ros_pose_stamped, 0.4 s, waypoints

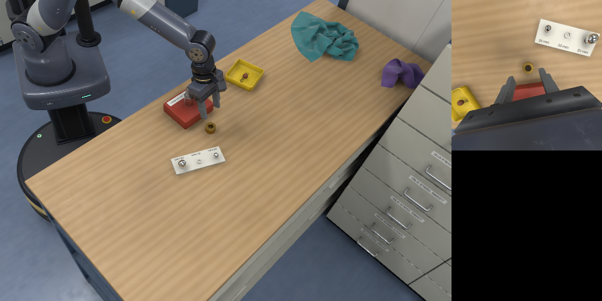R 454 427 947, 20 12 -97, 49 -87 -1, 52. Camera 1183 64 1883, -50 30 -81, 39 92 10
pose: {position: {x: 0.4542, y: 0.4272, z: 0.9472}, orientation: {x: -0.960, y: -0.252, z: -0.115, w: 0.033}}
gripper: {position: 0.0522}

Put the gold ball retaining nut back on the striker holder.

pose: {position: {x: 0.4616, y: 0.4307, z: 0.8837}, orientation: {x: -0.967, y: -0.253, z: -0.003, w: 0.005}}
